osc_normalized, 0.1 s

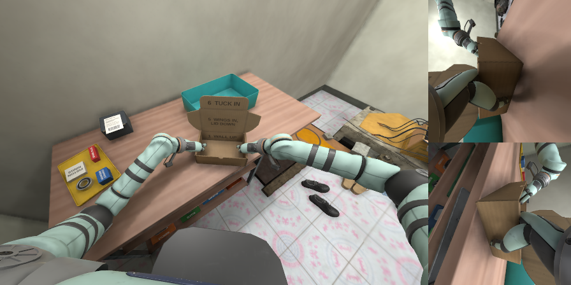R 525 -82 822, 58 4 -81, -6 100 0, 4, tips 13 31 104, 18 48 105, 4 48 105. L 515 130 822, 61 -4 -79, -5 99 -9, 5, tips 13 -32 103, 18 -49 105, 3 -50 105. Base. Head 6 46. Camera 132 9 1370, 61 8 -79, 11 -99 -1

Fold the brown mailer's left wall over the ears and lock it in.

[0.001, 0.000, 0.003, 0.000, 0.000, 0.000, 1.00, 0.000, 0.000, 0.000, 0.000, 0.000, 0.000, 0.000, 0.000, 0.000, 0.000, 0.000, 0.000, 0.000, 0.000, 0.000, 1.00, 0.000, 0.000, 0.000, 0.000, 0.000, 0.000, 0.000, 0.000, 0.000, 0.000, 0.000, 0.000, 0.000, 0.000]
